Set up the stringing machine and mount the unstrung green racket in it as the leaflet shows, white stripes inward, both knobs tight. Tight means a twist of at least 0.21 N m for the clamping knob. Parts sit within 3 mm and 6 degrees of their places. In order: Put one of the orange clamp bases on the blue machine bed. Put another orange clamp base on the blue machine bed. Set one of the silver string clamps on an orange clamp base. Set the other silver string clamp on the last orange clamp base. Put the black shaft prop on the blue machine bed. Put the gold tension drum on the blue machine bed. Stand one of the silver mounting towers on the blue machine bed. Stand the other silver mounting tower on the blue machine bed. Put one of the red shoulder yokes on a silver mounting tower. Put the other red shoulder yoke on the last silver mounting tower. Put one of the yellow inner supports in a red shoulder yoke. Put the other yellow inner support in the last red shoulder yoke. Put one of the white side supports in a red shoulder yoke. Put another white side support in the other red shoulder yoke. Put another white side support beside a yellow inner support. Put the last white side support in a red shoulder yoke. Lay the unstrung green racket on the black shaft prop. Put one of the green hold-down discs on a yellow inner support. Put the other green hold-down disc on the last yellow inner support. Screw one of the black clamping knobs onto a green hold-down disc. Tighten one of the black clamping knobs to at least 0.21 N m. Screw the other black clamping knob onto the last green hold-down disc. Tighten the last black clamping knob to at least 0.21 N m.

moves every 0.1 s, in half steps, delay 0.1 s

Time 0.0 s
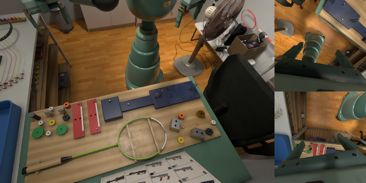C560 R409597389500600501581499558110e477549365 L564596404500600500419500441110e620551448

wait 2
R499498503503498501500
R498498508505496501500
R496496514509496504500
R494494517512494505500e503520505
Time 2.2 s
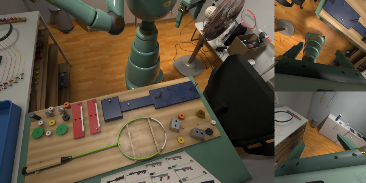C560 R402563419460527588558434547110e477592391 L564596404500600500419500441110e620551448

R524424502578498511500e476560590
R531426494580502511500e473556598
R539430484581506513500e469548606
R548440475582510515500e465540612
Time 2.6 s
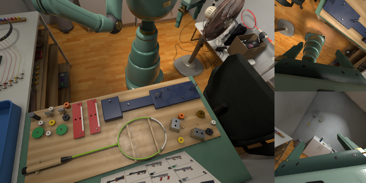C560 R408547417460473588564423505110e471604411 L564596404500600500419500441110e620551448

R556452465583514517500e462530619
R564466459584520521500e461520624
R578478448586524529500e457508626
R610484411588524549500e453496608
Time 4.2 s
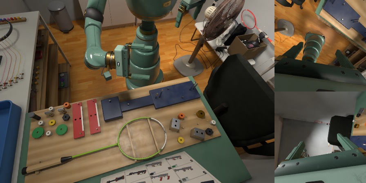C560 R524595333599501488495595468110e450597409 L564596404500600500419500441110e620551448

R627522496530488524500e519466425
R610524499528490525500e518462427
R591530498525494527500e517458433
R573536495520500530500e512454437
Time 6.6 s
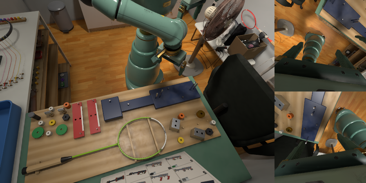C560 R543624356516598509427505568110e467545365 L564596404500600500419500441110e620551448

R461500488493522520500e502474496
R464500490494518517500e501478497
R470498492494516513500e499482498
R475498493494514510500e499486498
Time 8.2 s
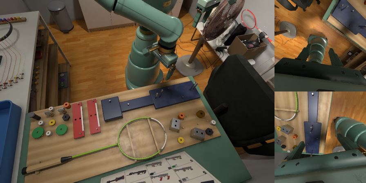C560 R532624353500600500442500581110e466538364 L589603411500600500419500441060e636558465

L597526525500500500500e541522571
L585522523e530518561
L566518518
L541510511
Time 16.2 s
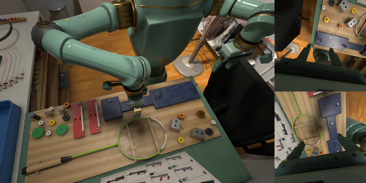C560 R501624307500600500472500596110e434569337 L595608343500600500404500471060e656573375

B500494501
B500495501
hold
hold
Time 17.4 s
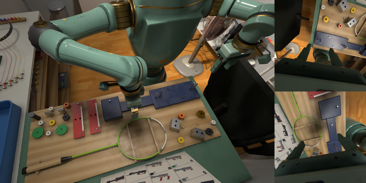C560 R496622307500600500470500595110e430569339 L594609342500600500404500471060e654573375

R408518521500488500500
R399532521500486500500
R397536522500484500460
R398540524500484500460
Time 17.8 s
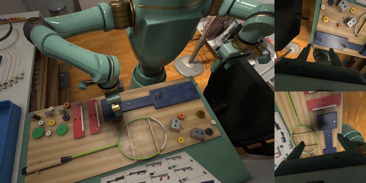C560 R476628311500600500461500592098e416577354 L593609342500600500404500471060e654573375

R398540524501482502460
R398540524501482502469
R397540522500482500500
R396540523500482500500
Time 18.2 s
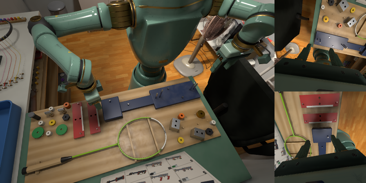C560 R455636315501600500450501586061e408586372 L593609342500600500404500471060e654573375

R396538523499482503500e485536578
R397538522499482503500e490532570
R400540523501482502500e495528563
R397544522500482500500
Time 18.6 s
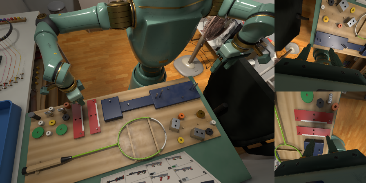C560 R433644319501600500439500579039e406593387 L593609342500600500404500471060e654573375

R399546521498484501500
R402552522499484503500
R410554520499486503500
R428556516499490503500e503514517
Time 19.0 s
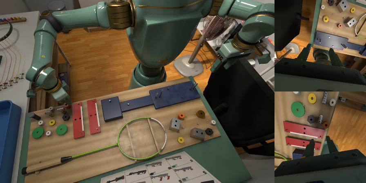C560 R413655323501600500430500572039e405594395 L593609342500600500404500471060e654573375

R451552512498492501500
R473536506
R488518503
R496506500
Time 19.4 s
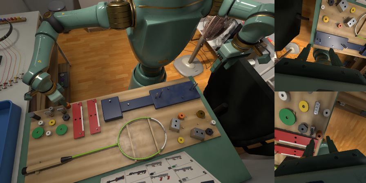C560 R406663324501600500428501569039e406597397 L593609342500600500404500471060e654573375

hold
hold
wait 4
R505514497501498502500
R508530493
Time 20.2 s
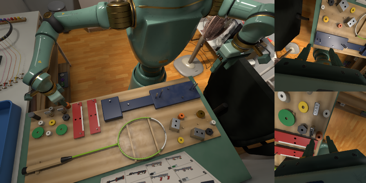C560 R406663324500600500428501569039e406597396 L593609342500600500404500471060e654573375

R506540494
R503542498
R503536501
R501524502e501508495
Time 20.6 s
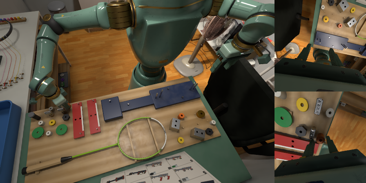C560 R408672323500600500427500568039e406597393 L593609342500600500404500471060e654573375

R500512500e502508499
Re501506502
hold
R501498502501500502461
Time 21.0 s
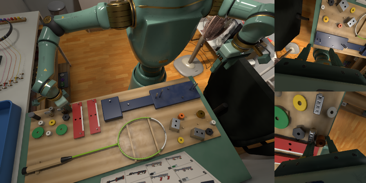C560 R408674323500600500427500568039e406599393 L593609342500600500404500471060e654573375

hold
R500500500500500500500
hold
hold
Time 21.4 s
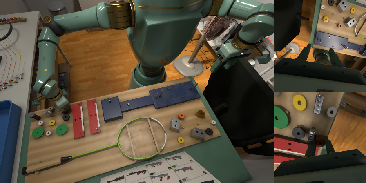C560 R408674323499600500427499569029e406598393 L593609342500600500404500471060e654573375

hold
R507476500
R521452500
R555440499500498500500
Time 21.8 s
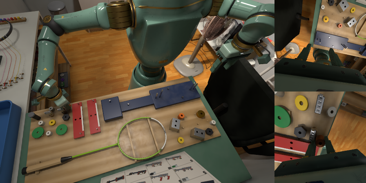C560 R409669323499600500427500569029e406597394 L593609342500600500404500471060e654573375

R592440496502494499500e499494494
R618446492502494499500
R628456491502494499500
R632464493502492499500
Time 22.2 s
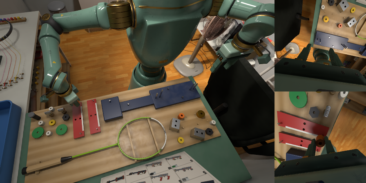C560 R431659322499600500425499566029e406595390 L593609342500600500404500471060e654573375

R635468494500490500500
R635470498499490498500
R636472500501492497500
R636472505501492497500
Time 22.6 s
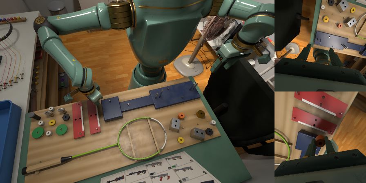C560 R459653322499600500421499561029e408588373 L593609342500600500404500471060e654573375

R635472510499490498500
R635470517499490498500e555448387
R635472522501490497500e574444384
R635474526501490497500e588452387
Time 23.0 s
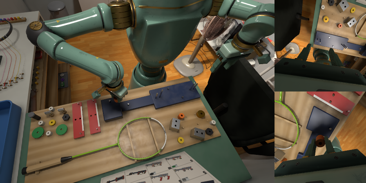C560 R487647326499600500416499555029e420577349 L593609342500600500404500471060e654573375

R634476532499490498500e602460393
R633480539501492497500
R633484543501492497500
R633492546502490499500
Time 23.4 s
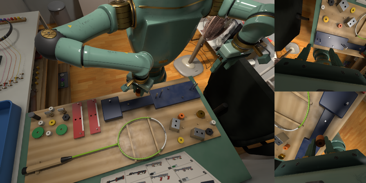C560 R514643334499600500413500549029e444571328 L593609342500600500404500471060e654573375

R630500550500490500500
R627512556499492498500
R622526559501492497500
R609552557501492497500e642538483
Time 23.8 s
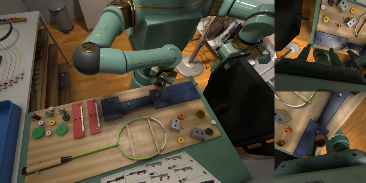C560 R539646345499600500410499544029e475573317 L593609342500600500404500471060e654573375

R592574551499492498500
R559578535
R528570521
R508548509501498497500
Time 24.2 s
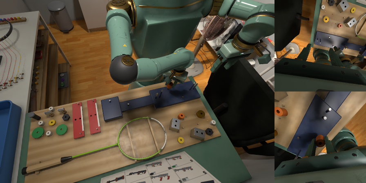C560 R553660354499600500409499541029e493583317 L594609342500600500404500471060e654573375

R503526505
hold
hold
hold
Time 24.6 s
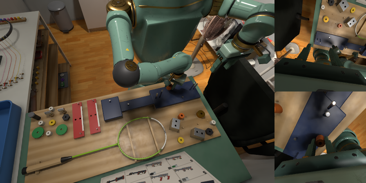C560 R553664354500600500408500540029e494586317 L593609342500600500404500471060e654573375

hold
hold
R500500500
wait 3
R499500503
R501504506502500499500
R502508508
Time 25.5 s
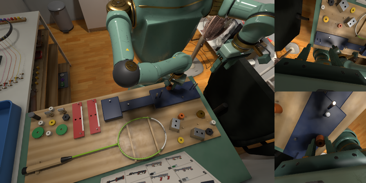C560 R553664355500600501408500540029e494587317 L593609342500600500404500471060e654573375

R500510504502500499500
R499510503
R498510501
R500510500
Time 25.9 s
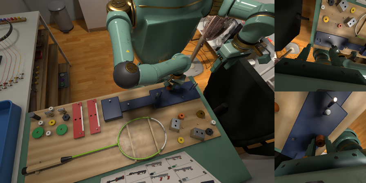C560 R553666355501600502408500540029e494588317 L593609342500600500404500471060e654573375

R500512500
R500512500
R498510501
R499508503
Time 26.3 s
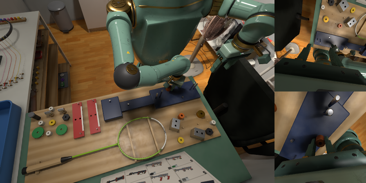C560 R553669355501600502408500540029e494590317 L593609342500600500404500471060e654573375

hold
hold
R500500500
hold
hold
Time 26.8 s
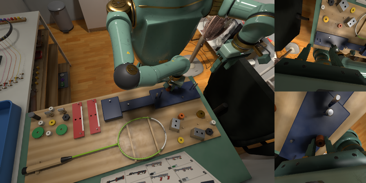C560 R553669355501600502408500540029e494590317 L593609342500600500404500471060e654573375

hold
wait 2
R499500503 Le503488505
Le505464513
Le503436521
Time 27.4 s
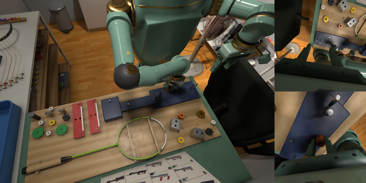C560 R553669355501600501408500540029e494590317 L593609342500600500404500471060e655570376

Le500428523
Le495424528
Le492424530
Le485424530
